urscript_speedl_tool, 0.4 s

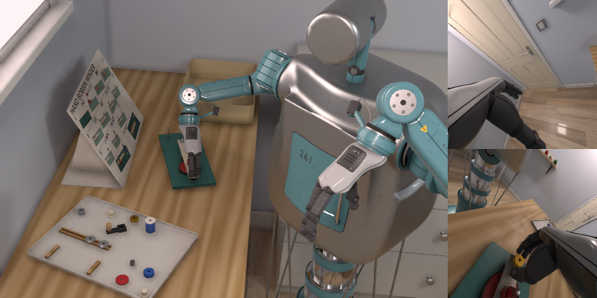R -39 1133 1599, -1 100 0, 8 0 -100, 30, tips 15 24 124, 23 70 125, 6 69 126. L 215 683 840, 0 100 0, 76 0 65, 96, tips 15 12 123, 21 -106 124, 4 -106 125. Base. Camera 1188, 3 55 83, 100 -5 0

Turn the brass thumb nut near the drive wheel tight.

speedl(in_tool([-0.002, 0.001, 0.000, 0.00, 0.00, -2.22]), a=5) # right
rq_move(178) # right
set_thumb([0.000, 0.003, 0.000]) # right
set_index([0.001, -0.004, 0.000]) # right
set_middle([0.000, -0.005, 0.000]) # right
speedl(in_tool([0.000, 0.000, 0.000, 0.00, 0.00, 0.00]), a=5) # left
rq_move(0) # left
set_thumb([0.000, 0.000, 0.000]) # left
set_index([0.000, 0.000, 0.000]) # left
set_middle([0.000, 0.000, 0.000]) # left
set_base([0.000, 0.000, 0.000])
